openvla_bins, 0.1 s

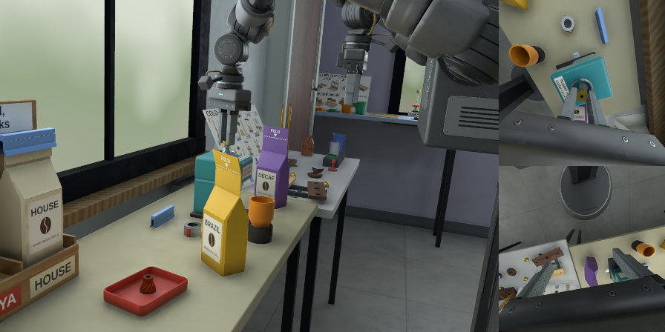R 257 -169 1143, -7 98 21, -31 18 -93, 110. L -54 -65 1094, -7 98 21, -63 -21 75, 20. Base. Camera 364, 7 -98 -21

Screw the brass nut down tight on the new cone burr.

128 128 128 128 128 128 255 129 128 128 126 147 132 0 128 128 128
